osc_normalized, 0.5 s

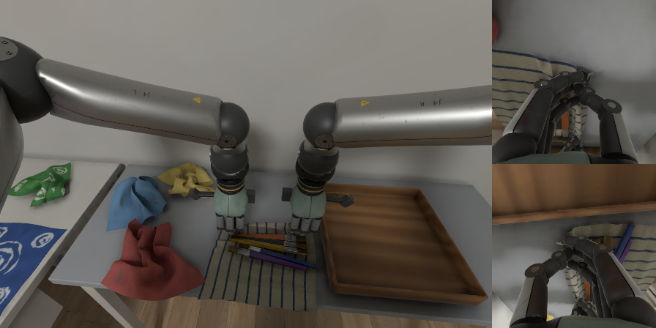R 507 -100 30, 0 -1 -100, -100 1 0, 0, tips 0 -10 145, 23 -6 144, 0 6 148, -23 -6 144. L 498 73 28, 0 1 -100, 100 -1 0, 0, tips 0 9 145, 23 5 143, 0 -7 149, -23 5 143. Base. Camera 139 7 550, 75 7 -66, 9 -100 0

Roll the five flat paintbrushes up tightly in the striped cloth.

[-0.078, -0.002, 0.075, -0.008, -0.070, 0.002, 1.00, 0.000, 0.000, 0.000, 0.000, 0.000, 0.000, 0.000, 0.000, 0.000, 0.000, 0.000, 0.000, -0.068, 0.002, 0.052, -0.001, -0.065, -0.002, 1.00, 0.000, 0.000, 0.000, 0.000, 0.000, 0.000, 0.000, 0.000, 0.000, 0.000, 0.000, 0.000, 0.000, 0.000, 0.000]
